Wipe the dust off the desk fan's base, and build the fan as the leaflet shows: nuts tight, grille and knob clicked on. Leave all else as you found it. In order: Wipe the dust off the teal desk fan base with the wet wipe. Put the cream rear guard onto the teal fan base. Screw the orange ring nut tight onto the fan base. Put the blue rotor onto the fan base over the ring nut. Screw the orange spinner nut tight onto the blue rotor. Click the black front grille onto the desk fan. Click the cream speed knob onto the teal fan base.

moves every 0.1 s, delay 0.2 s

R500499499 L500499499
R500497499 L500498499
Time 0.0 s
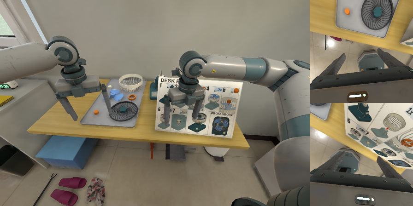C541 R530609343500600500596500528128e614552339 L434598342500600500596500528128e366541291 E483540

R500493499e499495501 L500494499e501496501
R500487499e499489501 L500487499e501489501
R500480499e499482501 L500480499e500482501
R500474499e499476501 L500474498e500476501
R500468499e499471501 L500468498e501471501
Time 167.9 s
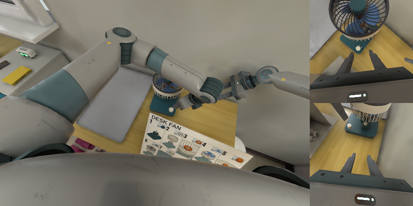C561 R582656347442580512520500598046e657570268 L534648329483593532588500547061e470570344 E506560

hold
hold
hold
hold
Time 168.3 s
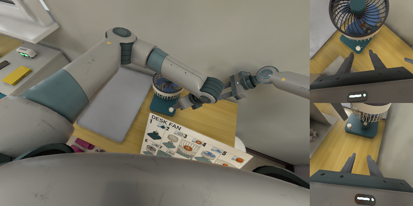C561 R582656347442580512520500598046e657570268 L534648329483593532588500547061e470570344 E506560

hold
hold
hold
hold
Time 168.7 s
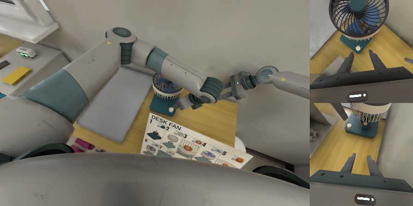C561 R582656347442580512520500598046e657570268 L534648329483593532588500547061e470570344 E506560

done
